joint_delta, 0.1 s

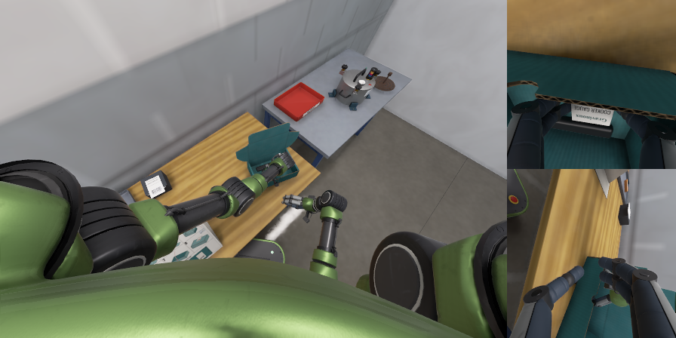R joints 14 -19 108 20 -89 -92, 361 -126 122, 17 85 -50, 10 49 87, 21, tips 0 -20 146, 12 18 147, -12 18 147. L joints -36 32 37 -23 -97 -18, 534 -27 25, 23 1 -97, -48 87 -10, 54, tips 0 38 145, 12 -33 146, -12 -33 146. Torso joints 766. Base. Camera 96 6 952, 46 6 -89, 12 -99 0

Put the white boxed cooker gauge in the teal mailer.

R500501499500500500500i500499500m500500500 L500505485501510503503t500502500i500498500m500498500 B500500500
